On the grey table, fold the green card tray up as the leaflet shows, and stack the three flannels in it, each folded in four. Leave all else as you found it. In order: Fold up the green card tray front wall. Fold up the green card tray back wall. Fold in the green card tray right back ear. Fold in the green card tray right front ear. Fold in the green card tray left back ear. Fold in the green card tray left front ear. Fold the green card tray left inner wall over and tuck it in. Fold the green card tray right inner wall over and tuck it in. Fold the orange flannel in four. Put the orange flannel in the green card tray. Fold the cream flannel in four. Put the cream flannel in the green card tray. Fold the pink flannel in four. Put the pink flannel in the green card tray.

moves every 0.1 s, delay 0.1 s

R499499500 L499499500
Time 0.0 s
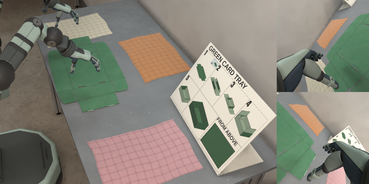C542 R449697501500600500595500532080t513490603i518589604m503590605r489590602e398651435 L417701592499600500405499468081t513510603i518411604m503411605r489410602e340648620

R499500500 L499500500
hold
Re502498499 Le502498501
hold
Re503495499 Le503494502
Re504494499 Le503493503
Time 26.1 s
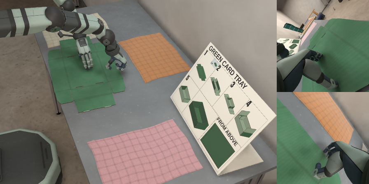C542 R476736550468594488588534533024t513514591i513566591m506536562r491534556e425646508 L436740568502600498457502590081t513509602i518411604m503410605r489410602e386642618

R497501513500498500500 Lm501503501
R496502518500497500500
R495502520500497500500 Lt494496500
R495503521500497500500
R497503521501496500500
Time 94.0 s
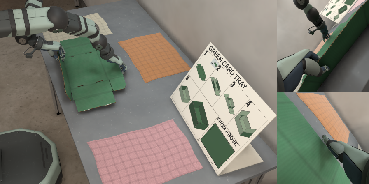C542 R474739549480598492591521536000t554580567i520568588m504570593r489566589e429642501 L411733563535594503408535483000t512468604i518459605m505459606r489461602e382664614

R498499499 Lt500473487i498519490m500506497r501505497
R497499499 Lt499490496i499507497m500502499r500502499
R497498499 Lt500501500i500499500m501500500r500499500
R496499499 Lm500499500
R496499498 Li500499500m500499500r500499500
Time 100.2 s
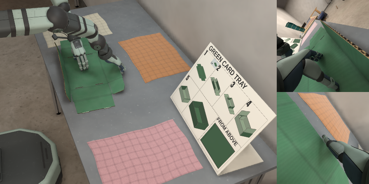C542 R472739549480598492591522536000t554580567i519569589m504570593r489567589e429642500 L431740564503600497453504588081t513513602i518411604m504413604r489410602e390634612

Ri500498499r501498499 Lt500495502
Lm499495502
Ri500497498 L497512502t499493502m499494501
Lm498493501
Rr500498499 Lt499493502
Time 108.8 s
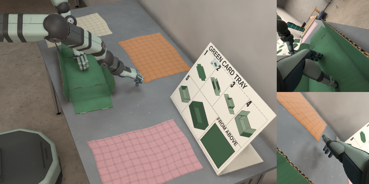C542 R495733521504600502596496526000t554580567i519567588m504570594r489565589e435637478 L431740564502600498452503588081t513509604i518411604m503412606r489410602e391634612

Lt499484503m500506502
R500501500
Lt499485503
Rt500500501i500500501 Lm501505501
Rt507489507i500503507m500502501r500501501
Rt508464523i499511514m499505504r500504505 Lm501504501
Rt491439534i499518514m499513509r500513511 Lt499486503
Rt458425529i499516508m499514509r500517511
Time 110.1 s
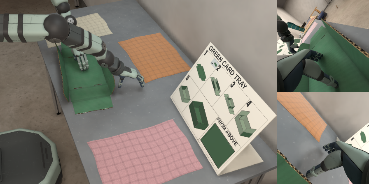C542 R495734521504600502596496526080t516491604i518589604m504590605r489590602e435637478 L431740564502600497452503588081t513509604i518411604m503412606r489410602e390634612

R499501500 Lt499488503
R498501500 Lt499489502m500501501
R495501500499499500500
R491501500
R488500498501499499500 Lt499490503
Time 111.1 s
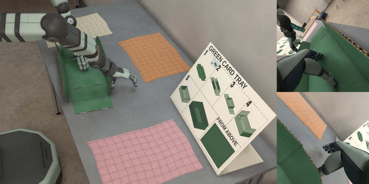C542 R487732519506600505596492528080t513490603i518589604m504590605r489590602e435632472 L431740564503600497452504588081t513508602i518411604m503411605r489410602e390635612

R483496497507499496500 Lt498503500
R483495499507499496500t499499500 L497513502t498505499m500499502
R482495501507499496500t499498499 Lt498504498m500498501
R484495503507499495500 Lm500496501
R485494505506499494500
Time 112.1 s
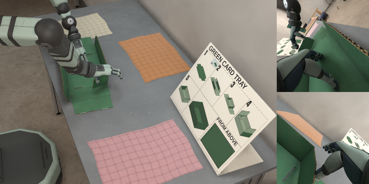C542 R471725523524593527591469526080t512490602i518589604m504590605r489590602e434631462 L431740564504600495452506588081t512511601i518411604m504413606r489410602e390635612

R493493515502500494500t502503501 Lm499492500
R494493516501500494500t502503501 L496513502
R495494516501500494500t502503501 Lm499492500
R498494517501500495500 Lm499491500
R500496517501500495500
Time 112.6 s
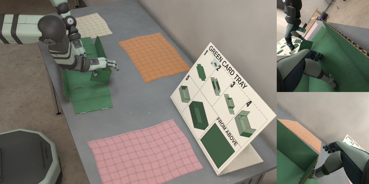C542 R468721530534589531587458525080t513494604i518589604m504590605r489590602e435632468 L431740564504600495452506588081t512511601i518411604m504413606r489410602e390635612

R501498518500501495500t501501500 Lm499490499
R503500517500501496500t501500499 Lt499503499
R505500516500501497500
R505501514500501498500
R505502512 L496512504m500499500
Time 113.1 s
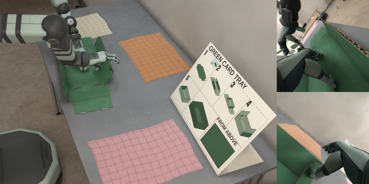C542 R469720540542586530584451524080t513494603i518589604m504590605r489590602e435637475 L431741563503600496452504588081t512513600i518411604m503404604r489410602e391635612

R504502509500500499500 Lm500501501
R502502505 L496513504t500499500m500503501
R501501503 Lt500498500m500504502
Lt500498501m500506502
Lm500507502
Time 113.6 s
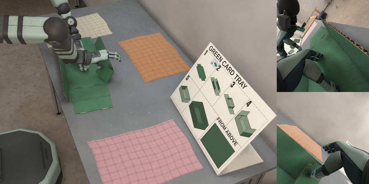C542 R471720543543585530583450524080t513494603i518589604m504590605r489590602e435638476 L431740563502600497452503588081t512516600i518411604m503403604r489410602e391635611

Lm500509502
Lt500497501m500510502
Li500499500m500511503
Lt500496502m500512503
Lt501495502m500514502
Lt501494503m500515503
L494514505t501492503m500516503
Lt501490503m500516503
L494514506t501489504m501517503
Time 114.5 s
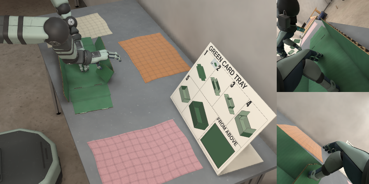C542 R471720543543585530583450524080t514494603i518589604m504590605r489590602e435638476 L432740563503600497453504588081t512517600i518412605m503405604r489410602e391635611

Lt501488504m501518503
Lt501487504i499498499m501519503
Lt501485505m500520503
Lt501483505m500521503
Lt502482505m500522503
Lt502481505
Lt502481505i500497499m501523502
Rt500500501 Lt502480505i501497499
Lt502479505i501499499m501523502
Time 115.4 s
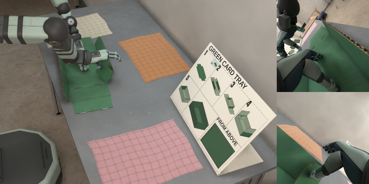C542 R471720543543585530583450524080t514494603i518589604m504590605r489590602e435638476 L432740563503600497453504588081t513516601i517411604m503408604r489410602e391635611

Lt502478505i501501500
Rt500501500 L494514504t501477505m500522502
Lt501476505m500522502
Lt502475505m500522502
R501501501 Lt502474505
R502502502 Lt502474505
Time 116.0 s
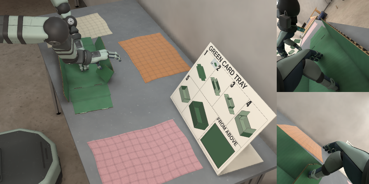C542 R471720543543585530583450524080t513494603i518589604m504590605r489590602e435638477 L431740564503600497453504588081t513513602i518411604m503410605r489410602e391635611

R504502504 L495514503t502473505
R505502505 Lt502473505
R505503505 L495514503t502473505
R504503504
R504503504
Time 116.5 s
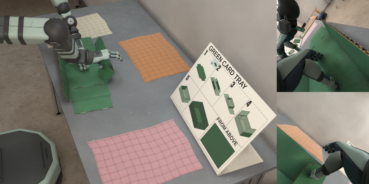C542 R473722545543585530583450524080t513494603i518589604m504590605r489590602e435640478 L431740564503600497453504588081t513511603i518411604m503411605r489410602e391634611

R503502503 L495513503
hold
Rt501501500 Lm500519502
Lm500518502
Lm500517502
L496514502t501477504m501516502
Lt501478503
Lm500515501
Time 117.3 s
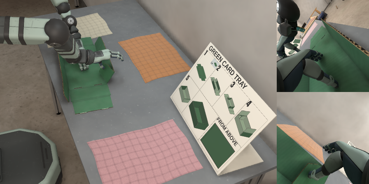C542 R473722546543585530583450524080t513494603i518589604m504590605r489590602e435641478 L431740564503600497453504588081t513508604i518411604m504413606r489410602e391634612

Lt501480503m500514501
L495513502
Lm500513501
Lt501481503m500512501
hold
Lm501511501
L496513502t502482503
Lm501510501
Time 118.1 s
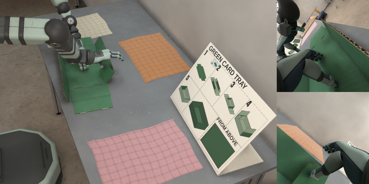C542 R473722546543585530583450524080t513494603i518589604m504590605r489590602e435641478 L431740564502600498453503588081t513508604i518411604m504413605r489410602e391634611

Lt502483503
Lm500509501
Lt501484503
Lm500508501
Lt501485503m500508502
Lm500507502
Lm500506502
Lt501486503
Lm500505502
Lt502487503
R499500499 Lm500504502
R498499497 Lt502488503
R496497494
R493496490500500501500 Lt502490502m500503501
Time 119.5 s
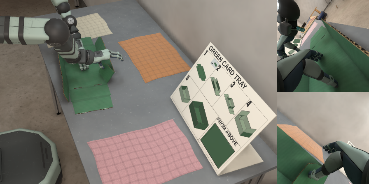C542 R473722545543585530583450524080t514494603i518589604m504590605r489590602e435640477 L431740564503600497453504588081t513508604i518411604m503413606r489410602e391634612

R491495485499500501500
R491495481499500501500t500500501e501490488 Lm500502501
R494495476499499501500t499497501 Lt501491503
R496496471498498501500t499496500 Lm500501501
R497496468497497501500t499496499 Lm500500501
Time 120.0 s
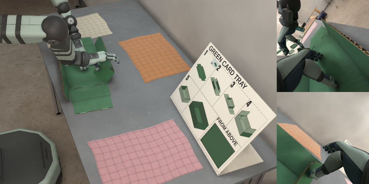C542 R468719535541586529584451526080t513492604i518589604m504590605r489590602e435632472 L431740564502600497453503588081t513508604i518411604m503413606r489410602e391634612

R495496468496495500500e499479499 Lt502492502
R490493470496494499500t500499500 Lm500499500
R485492472496493499500 Lt502493502
R481494473496493499500e498497518 Lm500498501
R479497473496493498500e502512503 Lt502493502m500498501
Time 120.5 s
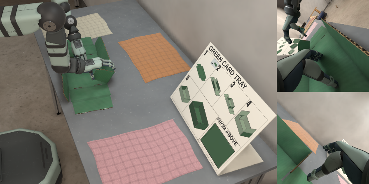C542 R463716519539588527580453537080t513489603i518589604m503590605r489590602e434623478 L431740564502600498452503588081t513509604i518411604m503413605r489410602e391634611

R479502472497494498500e504526478 Lm500497501
R479505470498494498500e503529455 Lt502495501
R478507471499494498500e498528439 Lm500497500
R476508474499494498500e490528436 Lm500496500
R473509479499494498500e485526441 Lt501495501
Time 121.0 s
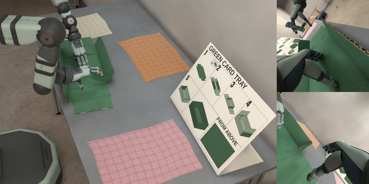C542 R452717504539588528573452548080t513490603i517589604m503589605r489590602e433637455 L431740564502600498452503588081t513509604i518411604m504413605r489410602e391634611

R470510485499494499500e481526450 Lm499495500
R469511491499495499500e480528460 Lt502495501m499494500
R469513495500496499500e479530466 Lt502496501
R473515502501496499500e483530479 Lm499493500
R479517508501496500500e488528493
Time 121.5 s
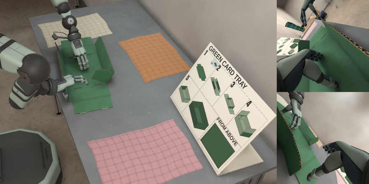C542 R436722498539587530568451555080t513490603i517589604m503589605r489590602e423652435 L431740564502600498453503588081t512509603i518411604m503413605r489410602e391634611

R486515516501497500500e493524501
R491511520e495521503 Lm500494499
R494507519e498516505 Lt502496501m500496500
R496505515e498512504
R497503511e499507501 Lm500499500
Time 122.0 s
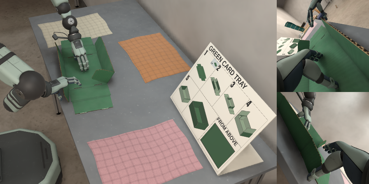C542 R430728505538586533565450556080t513490603i517589604m503589605r489590602e420661436 L431740564502600498453502588081t513510603i518411604m503407605r489410602e391634611

R498502506e498504499 Lt502496500
R499501503500499500500e498501498 Lm500501500
hold
R500500501 Lm500503501
L495513502t502495501
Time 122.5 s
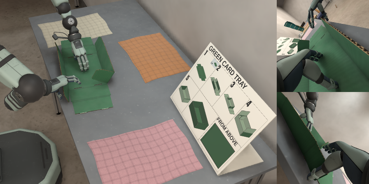C542 R430729508538586533565450557080t513490603i517589604m503589605r489590602e419664436 L431740564502600499453502588081t513510602i518411604m503406604r489410602e391634611

Lm500504501
Lt502495501m500505502
Lm500506502
R501500501
R502499501e498499496 Lm500507502
R505498500500500499500e497498493 Lm501508502
R508497499501500499500e497496493 Lm501509502
R512496499502501498500e496496491
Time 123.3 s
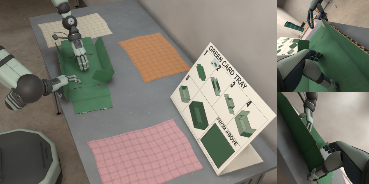C542 R431728508539586533564449557080t513490603i517589604m503589605r489590602e418663434 L432740564502600499453502588081t513511602i518411604m503407604r489410602e391634611

R515496501502500497500e495496490 Lm500510502
R516496503502500497500e497497494
R517495506503500497500e500498499 Lm500511502
R517495507504500496500e503499503
R516496508503500496500 Lm501512502
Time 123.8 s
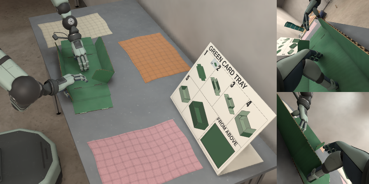C542 R439726509543582537562443554080t513489603i517589604m503589605r489590602e417661432 L432740564502600499453502588081t513511602i518411604m503407604r489410602e391634611

R514496510503500496500 Lm501512503
R513495513503500497500t499501500 Lm501513503
R511494514
R509494516501500500500 Lt501494501m500514502
R507494517501500501500
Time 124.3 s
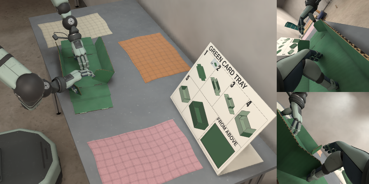C542 R446723515547578541559438551080t513488603i517589604m503589605r489590602e420661436 L432740564502600498453503588081t513512602i518411604m503408605r489410602e391634611

R505495518501500502500t500502501 Lm500515502
R503495519500501504500t500503501
R501495519499502505500 Lm501515502
R498496519499503507500 Lm501516502
R496497519499504508500t501502501
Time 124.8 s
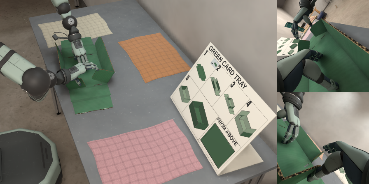C542 R448721524542581541564441550080t512490603i517589604m503589605r489590602e424660442 L432740564502600498453503588081t513512602i518411604m503408605r489410602e391634611

R494498519499505508500
R492499518499506508500 Lt501493502m501516503
R489500516500505508500t502501500
R487501514500505507500 Lm501517502
R486502511500505505500 Lt500492502
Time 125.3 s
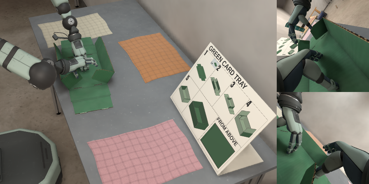C542 R444721533533587536576452544080t512491604i517589604m503589605r489590602e427661449 L432740563503600497453504588081t513513602i518411604m503410605r489410602e391634611

R484504510499504504500e498516514
R484505509499503503500t502498499
R486505507500503502500
R489504504500502501500
R493503502e494512505
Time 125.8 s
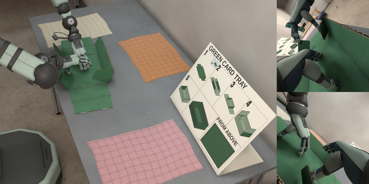C542 R437722537531589534581457540080t513491603i517589604m503589605r489590602e426667455 L432740563503600497453504588081t513513602i518411604m504411605r489410602e391634611

R496502501499501500500t501500500e495509500 Lt500493501
Rt501501500 Lm500515502
Rt501502500
Rt500502500
hold
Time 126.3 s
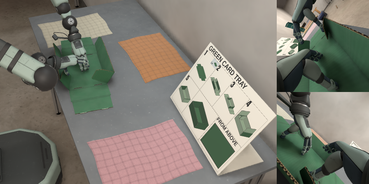C542 R435723537531589533582457539080t514493603i517589604m503589605r489590602e424671457 L432740564503600497453503588081t512512602i518411604m503411605r489410602e391634611

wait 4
Lm501514502
hold
hold
Lt500493502
hold
hold
hold
Lt500492502
hold
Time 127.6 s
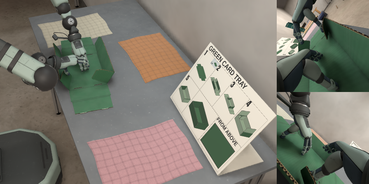C542 R435723537531589533582457539080t514494603i517589604m503589605r489590602e424671457 L432740564502600498453503588081t512512602i518411604m503411605r489410602e391634611

Lt500492501m500513501
hold
Rt499500500 Lm500512501
Lm500512502
hold
Lm501512502
Lt500493502
R500500501t501499500
hold
Lt500492502
R501499500
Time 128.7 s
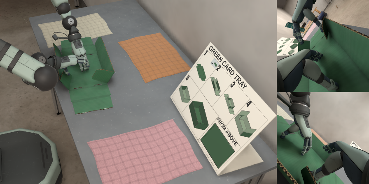C542 R435723537531589533582457539080t513494603i517589604m503589605r489590602e424671457 L432740563503600497453503588081t512512602i518411604m503412605r489410602e391634611

R504498500 Lm500510502
R509497499500499499500
R513496496500498498500 Lt500493501
R516495492500497498500 Lt501493501
R518494488500497497500t500497500
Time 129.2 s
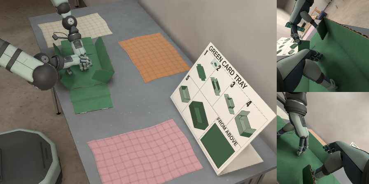C542 R440721535532588534580456541080t513494603i517589604m503589605r489590602e426665451 L431740564502600498453503588081t512511602i518411604m503411605r489410602e391634611

R518495482498499497500t499496500
R517495478496502498500 Lm501510502
R516491480494503500500t500498500
R514487486493504502500
R510485493494503504500
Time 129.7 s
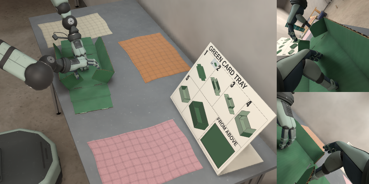C542 R449717525534590526580457542080t513489603i517589604m503589605r489590602e426654441 L432740564502600498453503588081t513511602i518411604m504411605r489410602e391634611

R505486499495503505500
R504486501495503504500
R505489504495502504500
R509494507495501505500
R511499510495501507500e509501518
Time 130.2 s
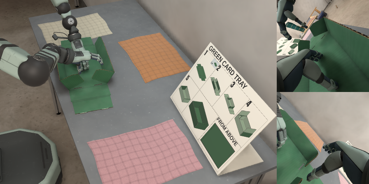C542 R452711526528595517585467542080t513489603i517589604m503589605r489590602e426649439 L432740564503600498453503588081t513511602i518411604m504411605r489410602e391634611

R513502514495502508500e515496530
R517502520494502509500e517493539
R520503523493502510500e515494542
R522504522493502511500e511495540 Lm500509502
R524506518493502511500e508496535
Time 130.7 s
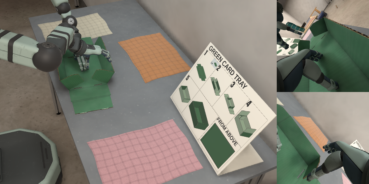C542 R460712534514599507590485541080t513489603i517589604m503589605r489590602e432647453 L432740564502600498453503588081t513511602i518411604m504411605r489410602e391634611

R524509513493501511500e505498530
R522513510494500511500e503501526
R516518506496500509500e501504521
R510522504497500507500e500508515
R505524502498500504500e499510511
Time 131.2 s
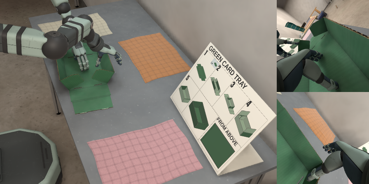C542 R470719540495600497591506541080t513489603i517589604m503589605r489590602e434647468 L432740564502600498453503588081t513511602i518411604m503410605r489410602e391634611

R503523501499500502500e498512508
R501519500499500501500
R500514500
R500509500 Lm500509502
R500505500
